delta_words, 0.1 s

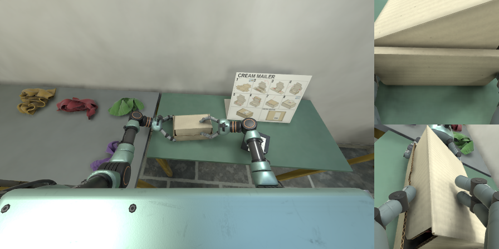R 89 608 360, -93 33 18, 1 -47 88, 51, tips 0 -35 146, 12 31 147, -12 34 147. L -77 679 394, 88 47 2, 3 0 -100, 126, tips 0 82 141, 12 -79 142, -12 -77 144. Base. Head 0 58. Camera 713, 0 85 53, 100 0 0

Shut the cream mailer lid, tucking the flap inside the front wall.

R right 6 down 7 near 3 tipnear 1 cw 1 open 8t500497499i500508499m500504499 L down 1 tipaway 0t500466509i500524507m500536508 B500500500
